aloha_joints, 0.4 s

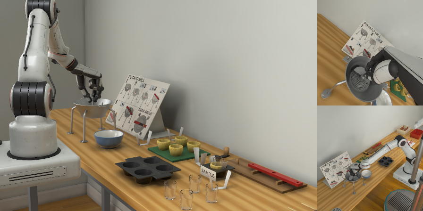R joints -65 30 91 -72 56 80, 474 571 188, 16 0 -99, 98 11 16, 0, tips 22 56 176, 34 78 178, 8 76 178, -15 61 80, -32 60 73. Torso joints 547. Base. Camera -242 -1365 576, 48 85 -20, 87 -49 2
[-1.141, 0.530, 1.582, -1.255, 0.981, 1.393, 0.00, 0.022, 0.056, 0.176, 0.034, 0.078, 0.178, 0.008, 0.076, 0.178, -0.015, 0.061, 0.080, -0.032, 0.060, 0.073, 0.547, 0.000, 0.000, 0.000]

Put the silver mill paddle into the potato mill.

[-1.141, 0.530, 1.583, -1.255, 0.980, 1.394, 0.14, 0.021, 0.046, 0.177, 0.033, 0.087, 0.178, 0.009, 0.086, 0.178, -0.014, 0.058, 0.092, -0.030, 0.055, 0.084, 0.547, 0.000, 0.000, 0.000]
